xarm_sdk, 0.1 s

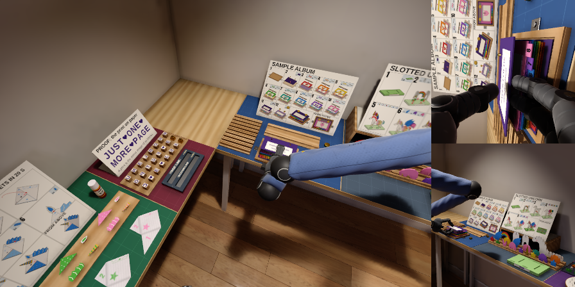R 735 -225 857, 90 -29 -33, -31 11 -94, 17, tips 0 -18 176, 15 22 178, -15 22 179. Base. Camera 134 1 1588, 66 6 -75, 9 -100 0
arm.set_servo_cartesian([735.2, -224.7, 857.3, -109.4, 0.5, -108.3])
arm.set_gripper_position(93)
arm.move_thumb(0.0, -17.5, 176.3)
arm.move_index(15.2, 21.6, 178.4)
arm.move_middle(-15.2, 21.5, 179.1)
base.move(0.0, 0.0, 0.0)

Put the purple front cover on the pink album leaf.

arm.set_servo_cartesian([716.7, -218.4, 862.6, -109.5, 0.5, -108.3])
arm.set_gripper_position(111)
arm.move_thumb(0.0, -17.7, 177.1)
arm.move_index(15.2, 24.6, 180.4)
arm.move_middle(-15.2, 23.8, 179.3)
